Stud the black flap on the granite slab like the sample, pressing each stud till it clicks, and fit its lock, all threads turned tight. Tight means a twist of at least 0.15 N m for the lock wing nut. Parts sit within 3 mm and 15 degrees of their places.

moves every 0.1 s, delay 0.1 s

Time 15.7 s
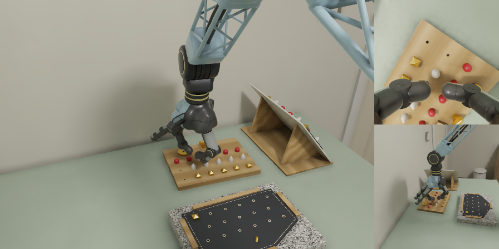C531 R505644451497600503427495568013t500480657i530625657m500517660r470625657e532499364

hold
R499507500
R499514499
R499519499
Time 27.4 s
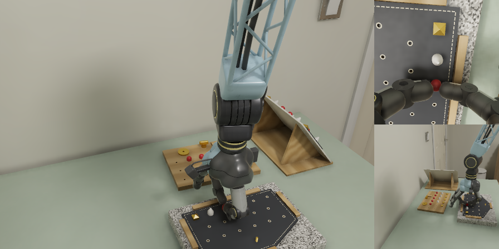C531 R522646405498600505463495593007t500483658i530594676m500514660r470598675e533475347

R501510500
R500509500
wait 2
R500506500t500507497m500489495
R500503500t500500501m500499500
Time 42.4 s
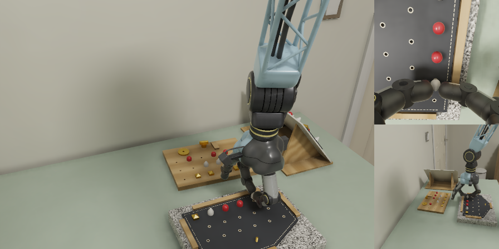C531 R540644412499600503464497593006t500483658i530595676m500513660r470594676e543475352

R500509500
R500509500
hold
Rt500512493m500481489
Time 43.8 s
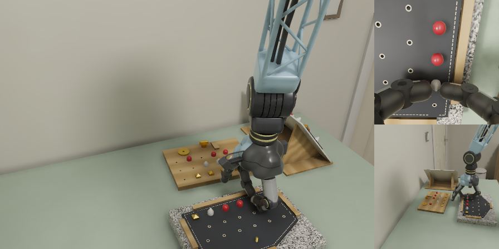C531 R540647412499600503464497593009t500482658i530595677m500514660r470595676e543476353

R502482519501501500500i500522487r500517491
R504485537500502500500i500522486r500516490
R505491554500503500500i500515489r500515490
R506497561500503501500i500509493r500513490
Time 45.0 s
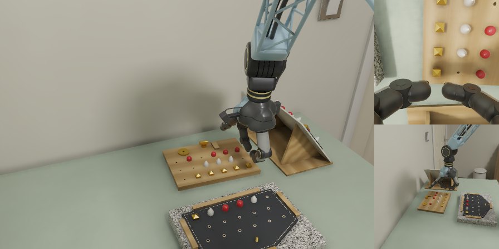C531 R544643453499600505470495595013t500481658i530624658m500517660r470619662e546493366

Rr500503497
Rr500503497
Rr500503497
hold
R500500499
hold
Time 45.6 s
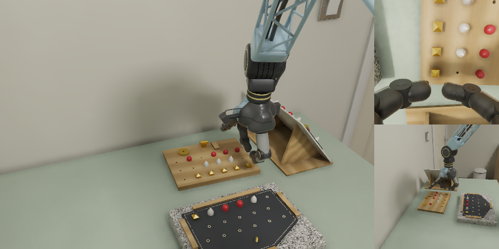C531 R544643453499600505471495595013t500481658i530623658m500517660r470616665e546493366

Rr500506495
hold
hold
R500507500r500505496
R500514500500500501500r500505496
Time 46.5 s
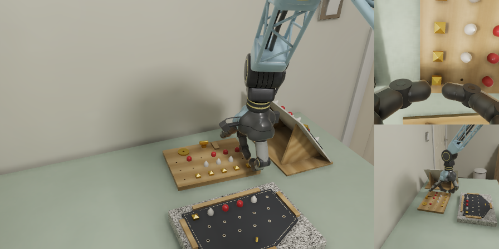C531 R544650453498600505471495595013t500481658i530623658m500517660r470623659e547498369

R500504500t500505500m500495500
R500502500
Rt500504500m500495500
Rt500499500m500499500
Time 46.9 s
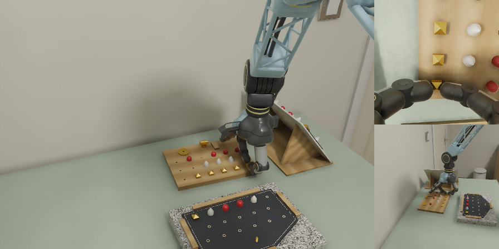C531 R544653453498600505471494595007t500484658i530623658m500514660r470625657e547500370

R500501500t500501499i500499500m500497498r500497503
Ri500497503r500493506
Rt500503499i500496503m500495498
R500499500t500504498i500496503m500492497r500493505
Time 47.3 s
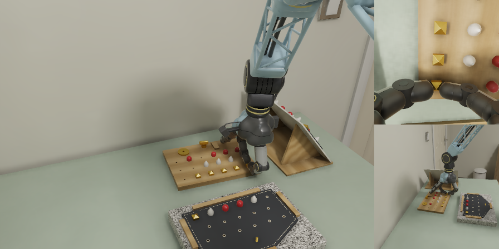C531 R544653453498600505471494595007t500484658i530620662m500514660r470620661e547500370

R500497500t500505497i500494505m500491495r500492506
R500490500i500492506m500491495r500492506
R500482498t500506497i500492506m500490495r500492505
R501471489500499500500i500493505r500492505
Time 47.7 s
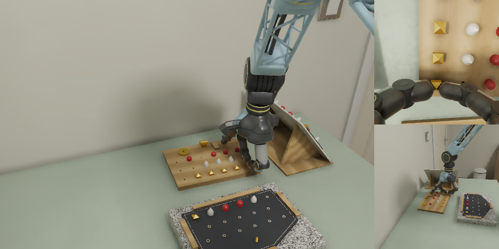C531 R544651453498600505471494595006t500484658i530613667m500513660r470611667e547499369

R503466477499498500500i500494504r500492505
R506472459500497500500i500497502r500492505e501459474
R508484445500497500500r500492504
R508495442499497499500
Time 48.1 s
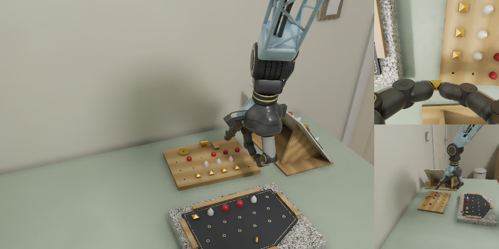C531 R545639440498600506468494594006t500484658i530607671m500513661r470602673e548485361

R508499447499498499500
R506502457499498500500i500499500r500496501
R504502466499498500500
R503504478i500498501
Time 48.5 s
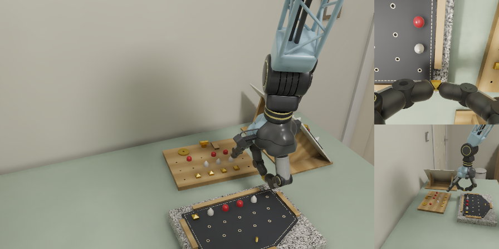C531 R548639420498600506464494593006t500484658i530605672m500513660r470595676e550473353

R502505487i500495502
R501503494
Ri500495502
R500500500i500495502
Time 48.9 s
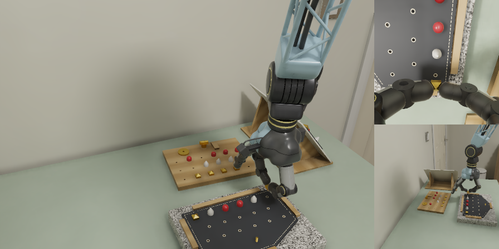C531 R549640415498600505464494593006t500484658i530600674m500513660r470594676e551472351

Ri500495502
hold
hold
R499505500t500509495i500500501m500487492r500502500
R499510500t500510494m500485491r500501500
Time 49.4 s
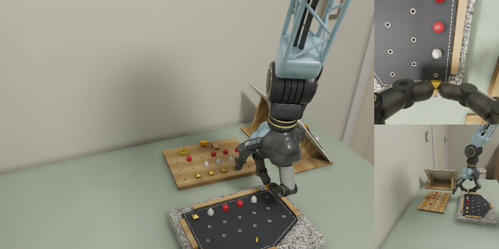C531 R549640415498600505464495593006t500484658i530595676m500513660r470594676e551472351

R499513500i500499500m500484491
R500511500i500499500
R500509499i500499500
R500508499
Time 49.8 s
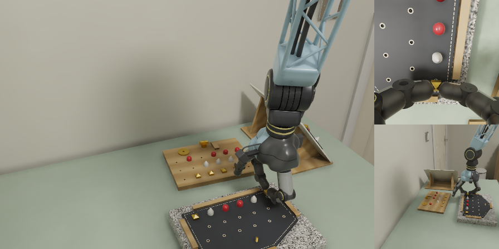C531 R549644415498600505464495593006t500484658i530595676m500513661r470595676e550475354

R500509500
R500509500
R499507499
R499506499
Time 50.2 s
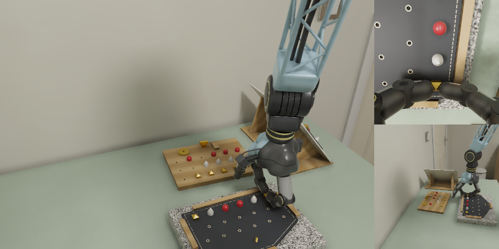C531 R549647415498600505464495593006t500484658i530595676m500513660r470595676e551477356

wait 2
R499504499t500505498m500491496
R499503499t500500501m500499500
R499502499t500499500m500501500
R499500499
R499499499t500498500m500502500
R500497500t500498500
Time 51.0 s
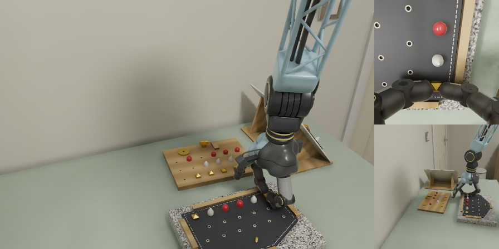C531 R549647415498600505464495593008t500483658i530595676m500514660r470595676e551477356

R500490500t500498500i500505497m500503500r500505497
R500483504i500516491r500516491
R496481520i500520488r500520488
R492484539500499500500i500518489r500517489
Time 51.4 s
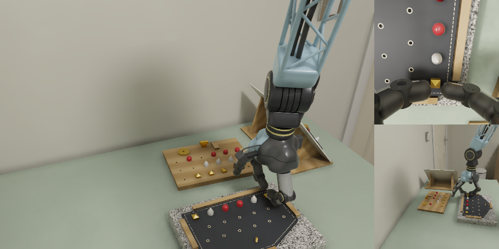C531 R549644415498600505464494593012t500481658i530600673m500517660r470600673e551474354

R489491556i500512492r500512492
R488497564i500509493r500508494
R488499567i500507494r500507495
R487500566i500505496r500505496
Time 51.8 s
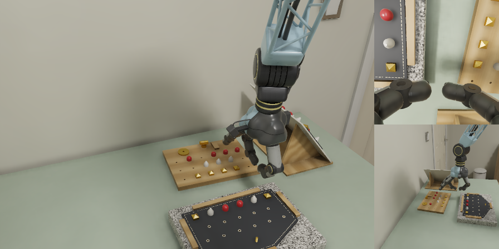C531 R545639436498600505463495593013t500481658i530619662m500517660r470619661e548481359

R488500561501499500500
R490502554i500502499
R492505544r500501499
R494508534
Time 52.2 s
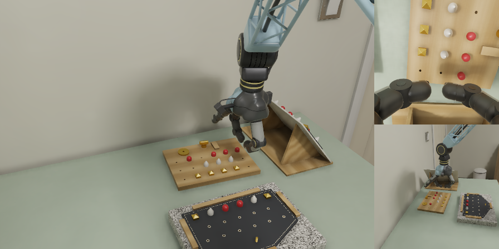C531 R540639462498600504462496592013t500481658i530625657m500517660r470624657e546498368

R496509521
R498509510
R499505503
hold
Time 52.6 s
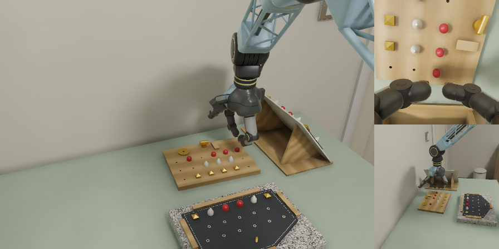C531 R538643472498600504462495592013t500481658i530625657m500517660r470625657e546508373

R500500500
hold
R500501500e497502501
R500507500e497505501
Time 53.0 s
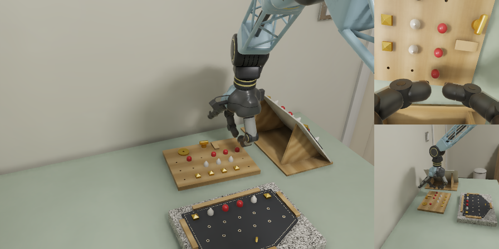C531 R538643472498600505462495592013t500481658i530625657m500517660r470625657e546508373

R500514500e498509503
R500518500
R500518500
R500514499
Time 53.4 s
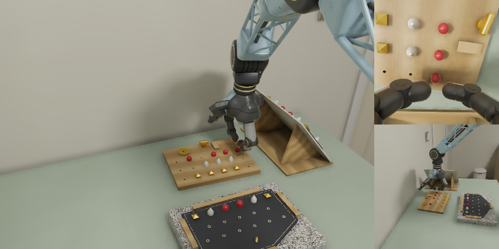C531 R538648472498600505462495592013t500481658i530625657m500517660r470625657e545512374

R500509499t500502500m500498500
R500504500t500505500m500495500
R500502500
Rt500504500m500495500
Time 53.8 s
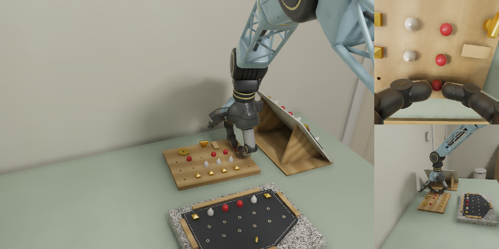C531 R538653472498600505462495592010t500482658i530625657m500516660r470625657e545514375

Rt500500499m500498499
Rt500500499i500497503m500497498r500495504
Ri500495504r500493506
Rt500502499i500494505m500496498r500493506
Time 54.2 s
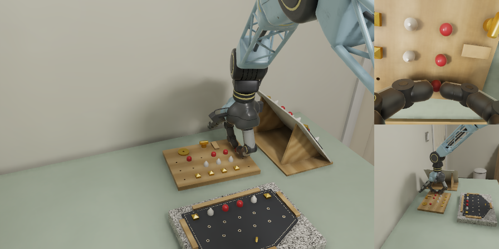C531 R538653472498600505462495592008t500483658i530624658m500514660r470622659e545514375

R500499500t500504497i500494505m500493496r500492506
R500496500t500507496i500492506m500489494r500492506
R500489500i500492506r500492506
R499481498i500492506m500488494r500492505
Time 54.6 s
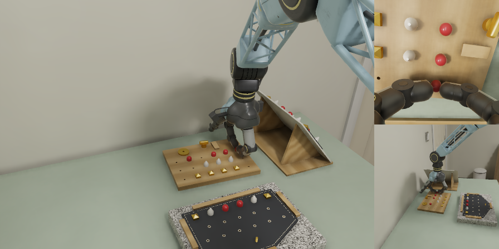C531 R538652472498600505462495592007t500483658i530615665m500514660r470613666e545514375

R496471488i500492505r500492505
R492467473i500492505r500492505
R486473456r500492505
R482486441t500508496i500494503
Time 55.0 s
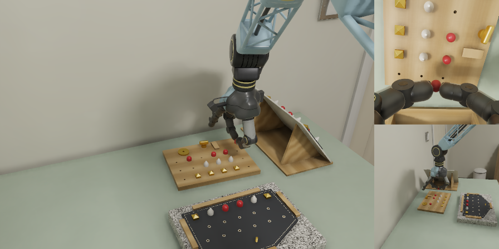C531 R536640465498600506462494592007t500483658i530606671m500514660r470604672e544503370

R479496435
R480499434i500495502r500499500
R480500434i500495502
R479501434i500495502r500499500
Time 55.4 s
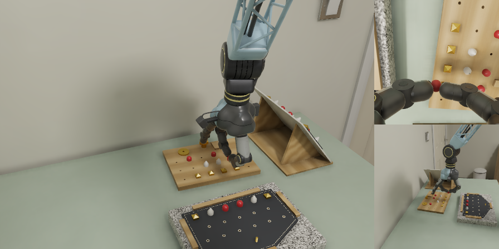C531 R527638438498600506462494592007t500483658i530599674m500514660r470599675e539485358

R479500434499501500500i500496502r500497501
R479500435
R481500439r500497501e483481472
R483501446
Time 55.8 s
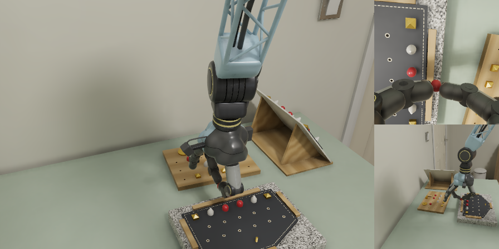C531 R519638411498600506463493593007t500483658i530595676m500514660r470596676e533473346

R486502456
R489502466
R493504477
R496504487
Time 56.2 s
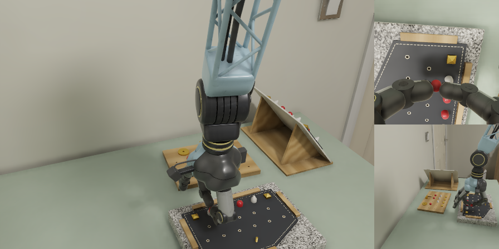C531 R513639394498600506463494593007t500483658i530595676m500514660r470595676e528468337

R498503494
R499501499499500500500
R500500500
hold
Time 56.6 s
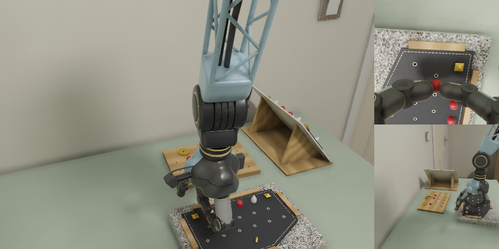C531 R512640391498600505463495593007t500483658i530595676m500514660r470595676e527468336

hold
hold
R499505500t500511493i500501499m500484490r500501500
R499510501t500512493m500482489
R500513501m500481489
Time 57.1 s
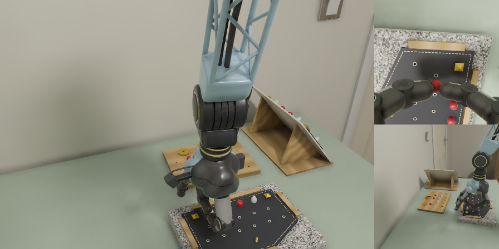C531 R512641391498600505463495593007t500483658i530595676m500514660r470595676e527468337

R500512500r500499500
R500510500t500513492i500499501
R500508500
R500508500
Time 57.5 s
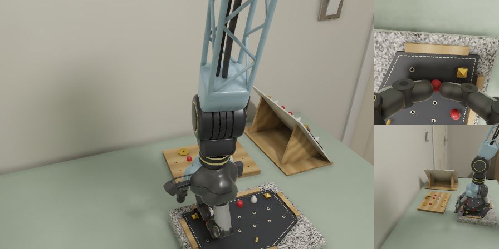C531 R512646391498600505463495593007t500483658i530595676m500514661r470595676e526472340

R500509500
R500509500
R500508500
hold
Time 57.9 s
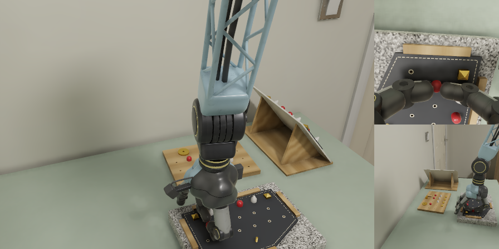C531 R512647391498600505463495593007t500484657i530594677m500514660r470595676e526473341

hold
R500505500t500506497m500489495
R500503500t500500501m500499500
R500502500t500499500m500501500
R500500500t500499500
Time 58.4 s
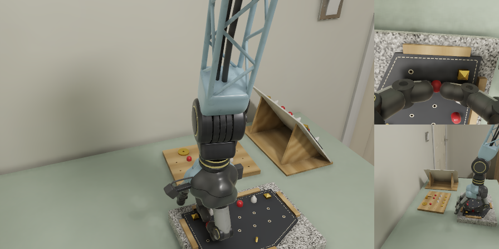C531 R512647391498600505463495593008t500483658i530594677m500514660r470595676e526473341

R500499500t500498500m500502500
R500496500t500498500
R501491500i500506497m500502500r500505497
R500485503i500517491r500517491
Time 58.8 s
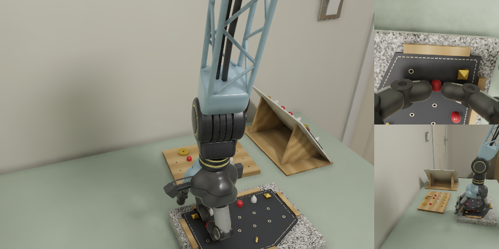C531 R512646391498600505463495593011t500482658i530594677m500516660r470595676e526472341

R499483516500501500500t500499500i500520489r500520488
R497485533500502500500i500518488r500517490
R495491549500502500500i500512491r500513491
R494496558500502500500i500505496r500510493
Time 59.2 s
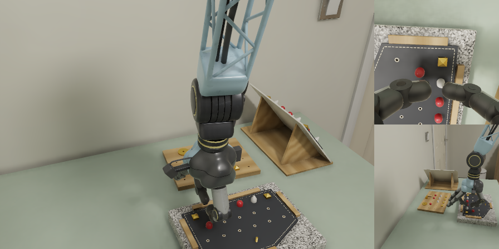C531 R511640401498600505465495593013t500481657i530616665m500517660r470616664e527470339

R495499561500503500500i500505496r500507494
R495500560i500505496
R495501554501502500500i500505496
R495502547501502500500i500505495
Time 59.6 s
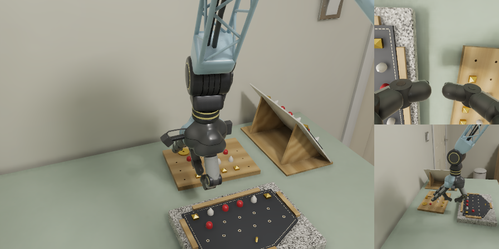C531 R509639425498600504468495595013t500481657i530620661m500517660r470624658e526480348

R496505538
R498507529501501501500i500504496
R499508518501501501500i500503497
R499506509i500503497
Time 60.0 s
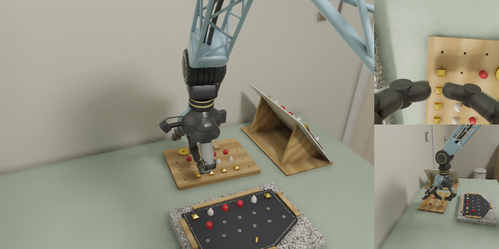C531 R508642440498600504470495595013t500481657i530620661m500517660r470624657e525490355

R499504502
R500501501i500503497
Ri500503497
R500500500i500503497
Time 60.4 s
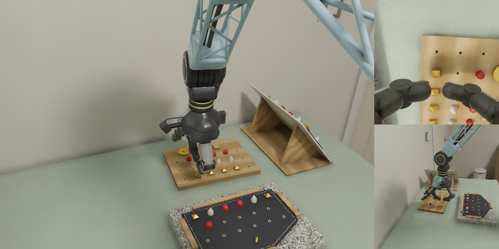C531 R508643442498600505470495595013t500481657i530618662m500517660r470624657e525493357

R500501499i500507494
R500507500
R500514501500501499500
R500520501i500503497e493514505
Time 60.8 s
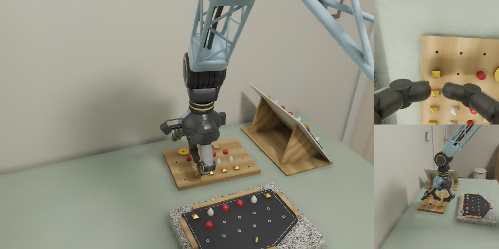C531 R508645442498600505470495595013t500481657i530623658m500517660r470624657e525493357

R500520500e494514505
R501515500e497510504
R501510500t500501500m500498500
R500505500t500505500m500495500
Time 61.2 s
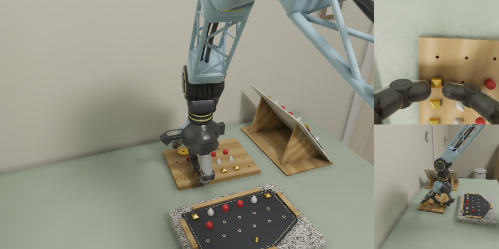C531 R508652442499600505471495596013t500481657i530625657m500517660r470624657e523499360

R500503500
Rm500495500
Rt500499500m500499500
Rt500500499i500497503m500497498r500497503
Ri500493506r500493506
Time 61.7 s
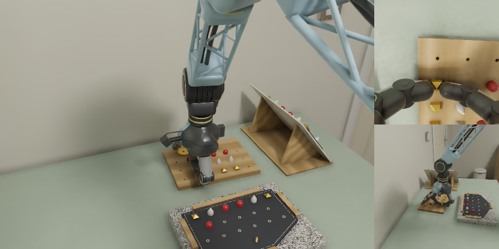C531 R508653442499600505471495596007t500484658i530625657m500514661r470624657e523500360

Rt500502499m500496498r500493506
R500499500t500504499i500494505m500494498r500493506
R500496500t500504498i500492506m500494497r500492506
R500490500t500505498i500492506m500493497r500493505
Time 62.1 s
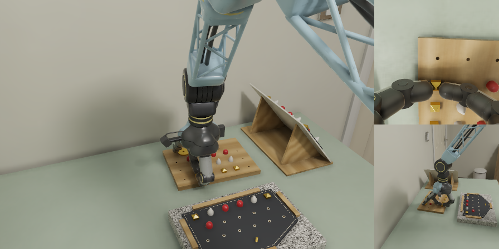C531 R508653442499600505471495596007t500483658i530618663m500513660r470618663e523500360

R500483498t500506497i500492506m500492496
R502473490500499500500i500492505m500491496r500494504
R506467480500498500500r500492505
R511472463500498500500
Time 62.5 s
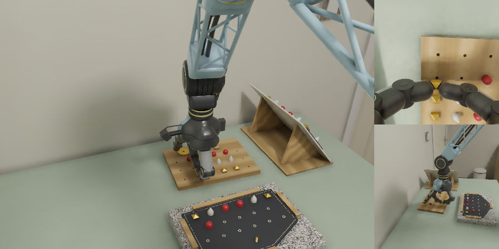C531 R508647440499600505470495595006t500483658i530609669m500513660r470610668e524494357

R515484448500498500500i500495503m500491495r500495503
R517494440499498500500i500494503r500496502
R517498440499498500500
R516500445499498500500r500497501
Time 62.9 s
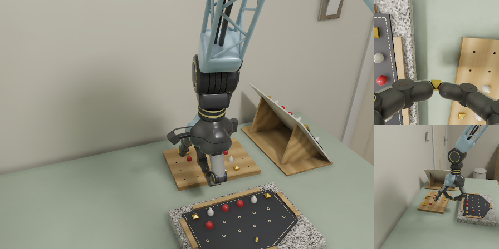C531 R514639421498600506468494594006t500483658i530602673m500513660r470603673e528478347

R514501452499498500500i500496501r500497501
R511502461i500496502r500496502
R509503470499499499500i500496502r500496502
R506504480499499499500
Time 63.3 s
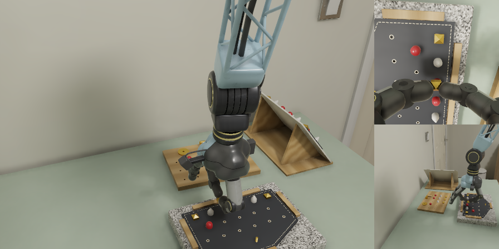C531 R519639401498600506465494594006t500483658i530597675m500513660r470598675e532469341

R503504489
R502503495
hold
hold
